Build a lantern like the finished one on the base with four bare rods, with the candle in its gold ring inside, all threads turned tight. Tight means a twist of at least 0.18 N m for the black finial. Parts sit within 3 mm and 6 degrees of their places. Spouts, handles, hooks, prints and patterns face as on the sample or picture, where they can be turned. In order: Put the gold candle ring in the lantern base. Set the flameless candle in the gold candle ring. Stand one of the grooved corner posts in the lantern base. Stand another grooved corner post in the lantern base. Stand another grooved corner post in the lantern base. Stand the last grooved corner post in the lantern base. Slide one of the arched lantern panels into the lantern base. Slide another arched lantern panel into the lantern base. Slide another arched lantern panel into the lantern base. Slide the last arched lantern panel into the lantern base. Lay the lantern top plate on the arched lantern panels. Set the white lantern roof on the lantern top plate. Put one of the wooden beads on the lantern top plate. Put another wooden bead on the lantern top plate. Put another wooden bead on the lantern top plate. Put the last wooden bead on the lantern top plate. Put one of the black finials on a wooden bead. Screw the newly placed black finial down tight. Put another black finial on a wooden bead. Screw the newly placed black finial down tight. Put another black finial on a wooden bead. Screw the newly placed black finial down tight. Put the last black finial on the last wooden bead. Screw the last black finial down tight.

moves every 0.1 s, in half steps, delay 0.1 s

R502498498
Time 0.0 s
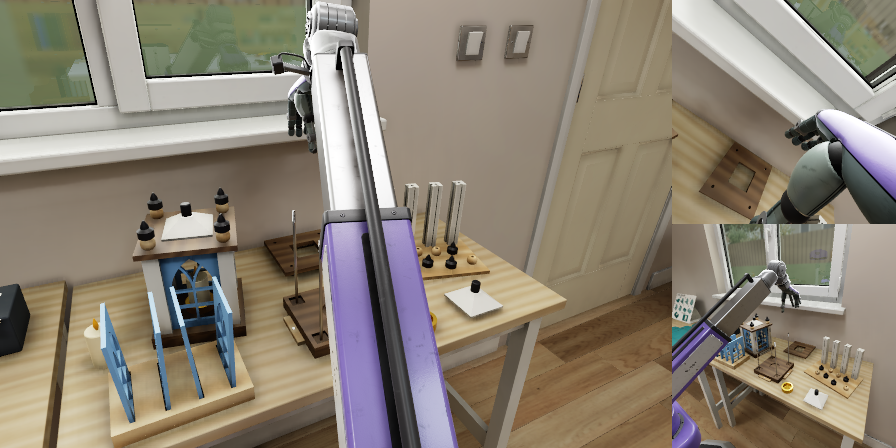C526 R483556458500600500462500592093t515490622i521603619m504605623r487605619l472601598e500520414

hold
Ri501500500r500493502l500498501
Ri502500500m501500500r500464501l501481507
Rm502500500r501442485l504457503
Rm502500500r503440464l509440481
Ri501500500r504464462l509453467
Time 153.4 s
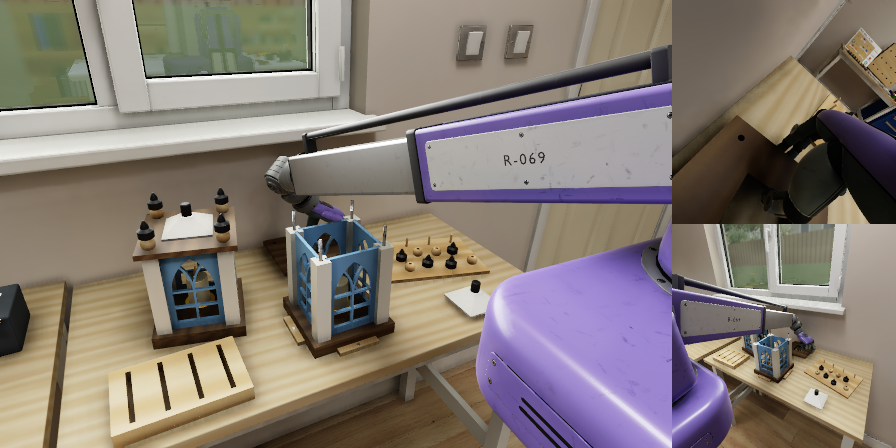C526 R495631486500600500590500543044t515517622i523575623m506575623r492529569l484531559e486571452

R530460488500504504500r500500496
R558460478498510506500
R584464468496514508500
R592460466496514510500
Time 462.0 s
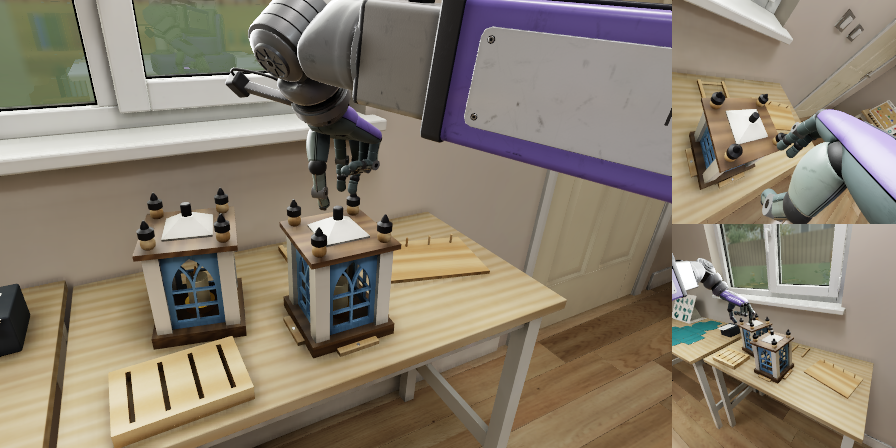C526 R499555387501600500548500587050t515515621i524580623m506580623r491531578l481532570e509507346

hold
hold
hold
hold
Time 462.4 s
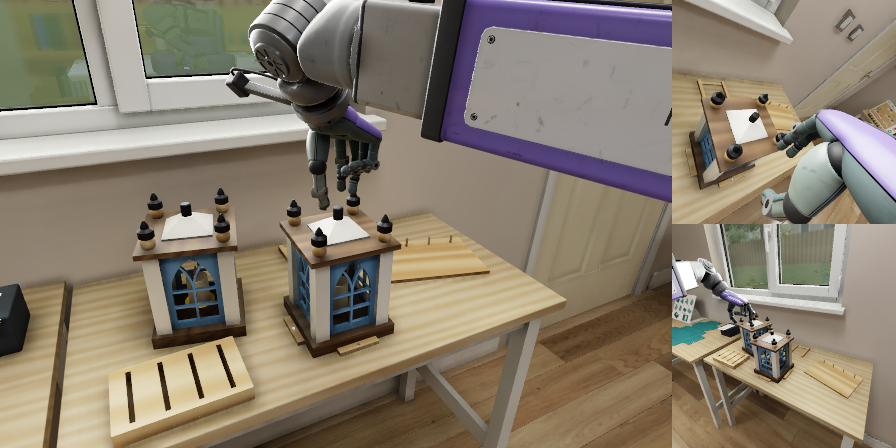C526 R499555387501600500548500587050t515515621i524580623m506580623r491531578l481532570e509507346

done
